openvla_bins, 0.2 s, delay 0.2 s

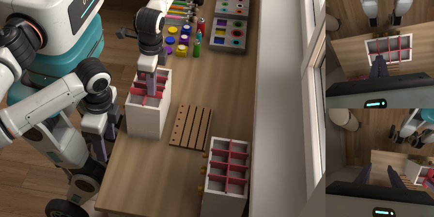R -147 97 1049, 0 65 76, 21 -75 63, 60. L -34 -55 1230, 0 65 76, 21 -74 63, 3. Base. Camera 1090, 0 -65 -76

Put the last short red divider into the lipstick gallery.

128 128 128 128 128 128 120 129 128 129 128 128 128 0 128 128 128
